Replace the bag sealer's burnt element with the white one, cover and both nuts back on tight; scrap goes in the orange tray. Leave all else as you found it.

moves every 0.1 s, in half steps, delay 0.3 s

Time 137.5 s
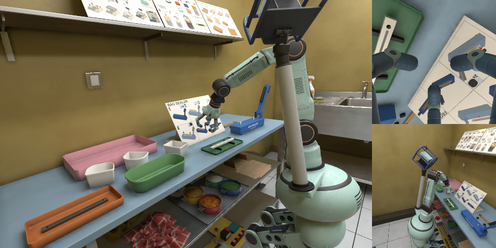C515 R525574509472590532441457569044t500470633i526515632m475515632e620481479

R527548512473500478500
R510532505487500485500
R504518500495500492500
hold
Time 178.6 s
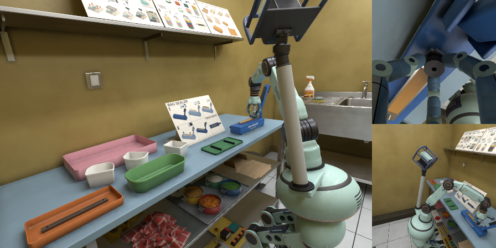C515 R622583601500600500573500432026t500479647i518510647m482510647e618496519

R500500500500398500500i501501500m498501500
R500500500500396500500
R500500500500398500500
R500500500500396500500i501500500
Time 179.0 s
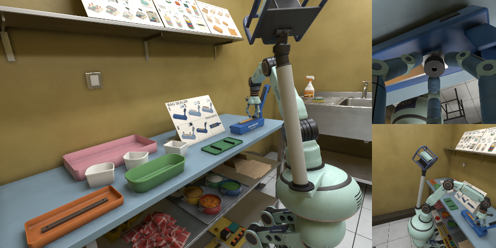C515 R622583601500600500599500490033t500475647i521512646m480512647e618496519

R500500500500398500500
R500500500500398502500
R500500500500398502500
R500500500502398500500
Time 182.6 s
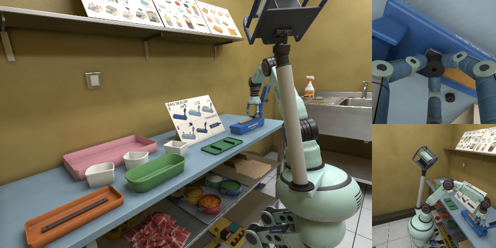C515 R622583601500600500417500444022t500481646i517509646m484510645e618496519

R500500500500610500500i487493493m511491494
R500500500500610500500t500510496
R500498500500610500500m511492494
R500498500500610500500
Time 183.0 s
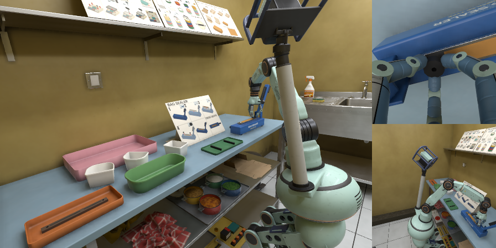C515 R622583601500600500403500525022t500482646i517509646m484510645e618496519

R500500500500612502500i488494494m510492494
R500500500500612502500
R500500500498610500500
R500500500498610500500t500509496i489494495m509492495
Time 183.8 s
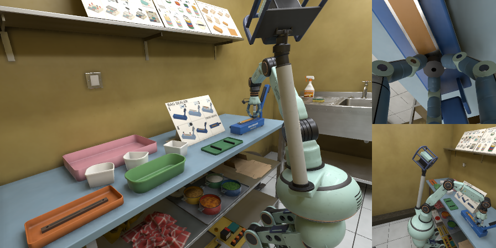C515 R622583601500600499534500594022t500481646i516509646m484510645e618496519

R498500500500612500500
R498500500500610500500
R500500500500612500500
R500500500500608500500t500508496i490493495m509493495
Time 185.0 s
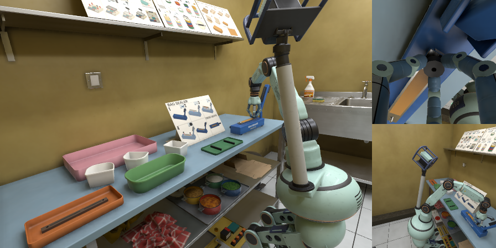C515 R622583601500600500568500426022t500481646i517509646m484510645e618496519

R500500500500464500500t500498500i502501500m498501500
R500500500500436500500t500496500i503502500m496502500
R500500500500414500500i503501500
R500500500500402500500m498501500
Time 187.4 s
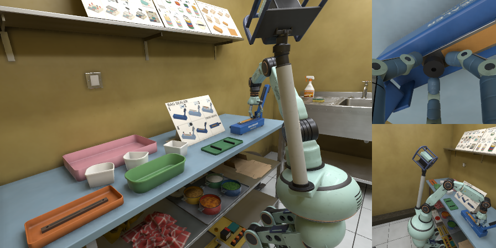C515 R622583601500600500403500523035t500475646i522512646m478513646e618496519

R500500500500396498500
R500500500502398500500
R500500500502410500500
R500500500500424500500
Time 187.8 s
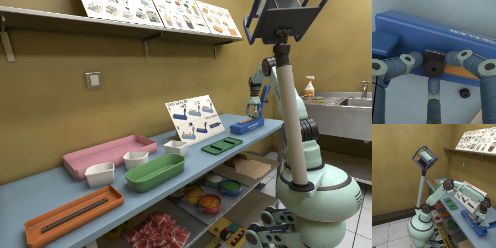C515 R622583601500600500414499449035t500475646i522512646m478513646e618496519

R500500500500454500500
hold
hold
hold
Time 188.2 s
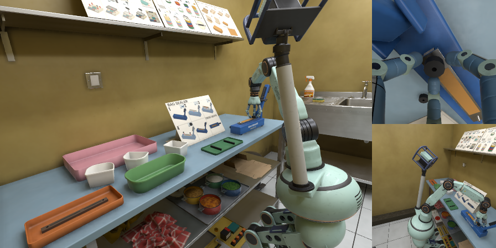C515 R622583601500600500465500406035t500475646i522512646m478513646e618496519

Rt500504500i496498500m504498500
R500500500500502500500
Rm504498500
R500500500500504500500t500504500i496498500m504498500
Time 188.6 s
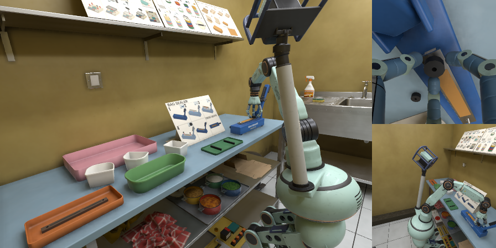C515 R622583601500600500472500404035t500475646i522512646m478513646e618496519

R500500500500508500500t500501500i497499499m503498499
R500500500500514500500t500510496i487493493m513492493
R500500500500540500500t500518491i477487486m523487486
R500500500500570500500t500520489i475486483m525486483
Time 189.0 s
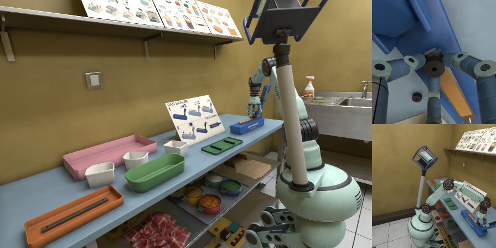C515 R622583601500600500469500405025t500479646i518510646m482510647e618496519

R500498500498590500500t500518490i476487485m523486485
R500498498498604500500t500517491i477488486m522487486
R500498498500610500500
R500498498500610500500
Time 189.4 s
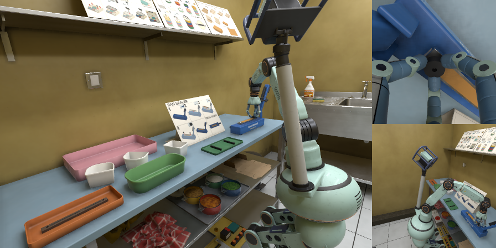C515 R622583601500600500436500423021t500482645i516509645m485509645e618496519

R498498500500612500500
R498498500498612500500
R498498500498610500500
R500498500500610500500m522488486
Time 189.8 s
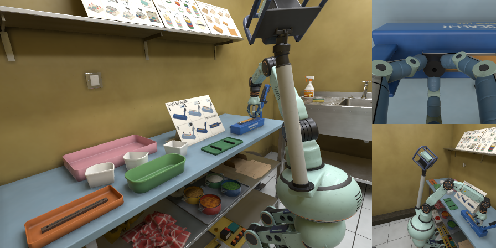C515 R622583601500600500400500494021t500482645i516509645m484509645e618496519

R498498500500612500500
R498498500500610500500
R498498500500608500500
R498498500500610500500
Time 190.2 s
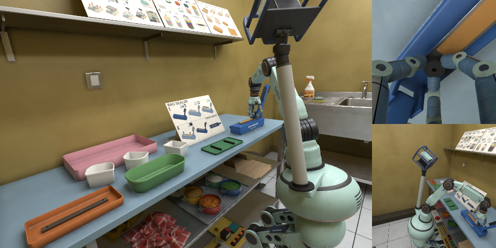C515 R622583601500600500429500570021t500481645i516509645m484509645e618496519

R500498500500612500500
R500498500500610500500
R500498500500610500500
R500498500500610502500
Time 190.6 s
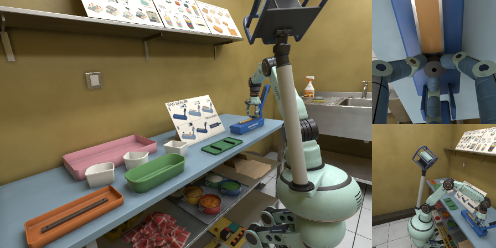C515 R622583601500600500504500600021t500481645i516509645m484509645e618496519

R500498500500610500500
R500498500500612500500
R500498500500610500500
R500498500500610500500
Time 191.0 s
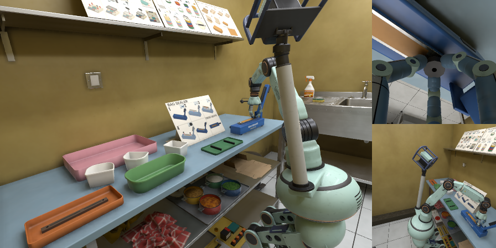C515 R622583601500600500576500565021t500481645i516508645m485509645e618496519

R500498500500610500500i477490486m520486486
R500498500500608500500
R500498500500600500500t500511495i482496492m513488492
R500498500500584500500i482497492m512488492
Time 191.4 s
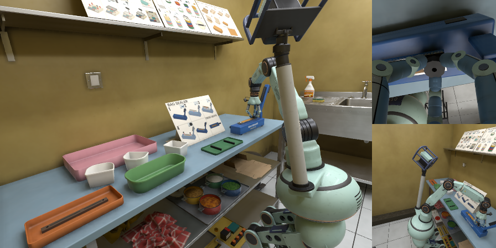C515 R622584601500600500599500488021t500482645i517507645m486511645e618496519

R500498500500548500500t500512494i480497491m513486491
R500498500500518500500t500514493i477496489m515484489
Rt500516492i475495487m517482487
Rt500517491i474495486m518481486
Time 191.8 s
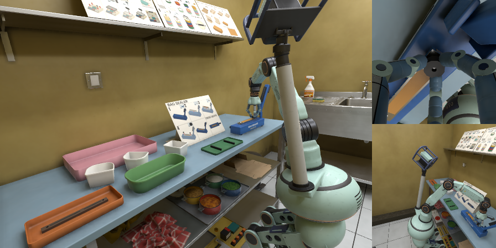C515 R622584601500600500570500429021t500482645i518506645m486511645e618496519

Ri474496486
Rt500516492m517481487
R500496500
Ri473497487m517480487
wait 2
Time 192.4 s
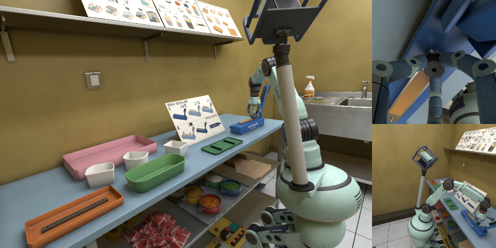C515 R622584601500600500568500427020t500482645i517506645m486511645e618496519

Rt500508496i487496494m510491494
R498496498500500500500t500501500i500499500m501500500
Rt500498500i502501500m499501500
R500496500500502500500t500496500i503502500m496502500
R500486500i502502499
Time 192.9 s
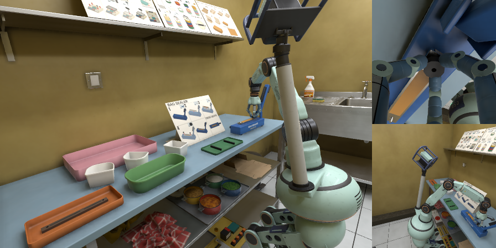C515 R622583601500600500568500427021t500482645i517507645m485511646e618496519

R500474500500498500500
R498462500500478500500t500499500i502502500m497501500
R496454500500458500500t500498501i502503501m497500501
R488458501500438500500t500497501i501504501m497500501
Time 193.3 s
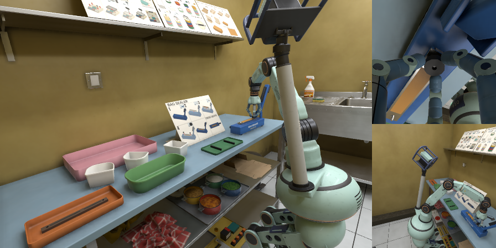C515 R622582601500600500568500426028t500478645i520508646m482513646e618496518

R476470502500424500500t500497501i501503501
R464482504500416500500m498500500
R454494505500416500500i501501500
R446506505500414500500
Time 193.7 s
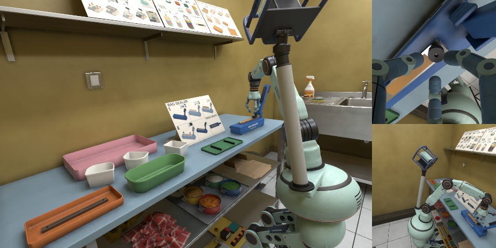C515 R621573601500600500586500449033t500476646i522511646m479513647e618494517

R439514506500414500500
R436518506500414500500i500501500
R436522506500416502500
R434522506500416502500
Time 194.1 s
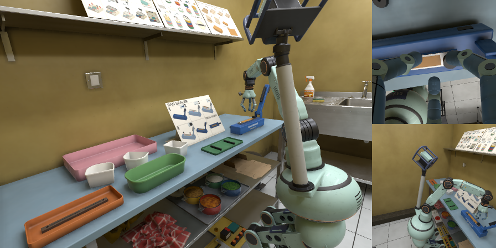C515 R611571602500600500599500510036t500474647i523512646m477513647e615495517

R436522506500416500500
R440524504500414500500
R446528505502414502500
R452534505500414502500
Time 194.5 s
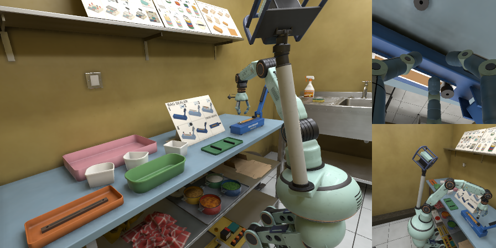C515 R597575604500600500574500567037t500474647i523513646m477513647e611498520

R460540503500416500500
R472544502500422500500
R482542501500432502500
R492532501500450502500
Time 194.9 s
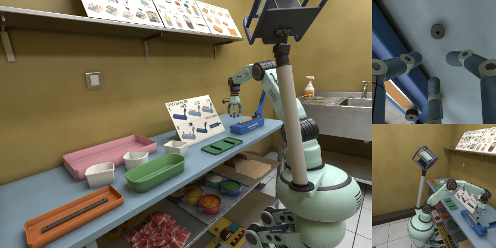C515 R585581605500600500519500598037t500474647i523513646m477513647e606502523

R498522500502470500500
R500510500502486500500
hold
hold
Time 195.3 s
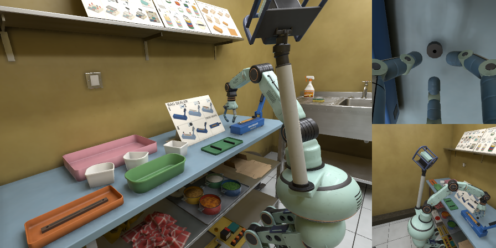C515 R581590605500600499469501595037t500474647i523513646m477513647e604504526

hold
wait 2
R500502500
hold
hold
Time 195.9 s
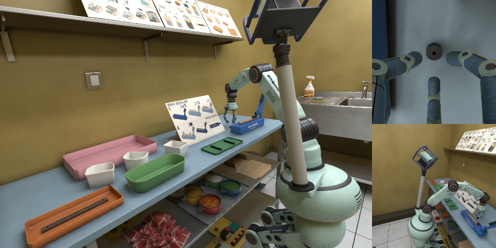C515 R581591605500600500463500593037t500474647i523513646m477513647e604504525

hold
R500512500t500496500i503501500m497501500
R498526498
R498534498i502501500
R498536500
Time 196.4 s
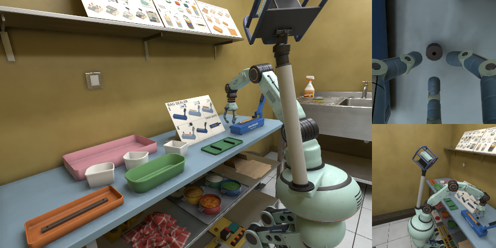C515 R581592605500600500463500593037t500474647i523513646m477513647e604504525

R500532498
R500522500
R500510500
hold
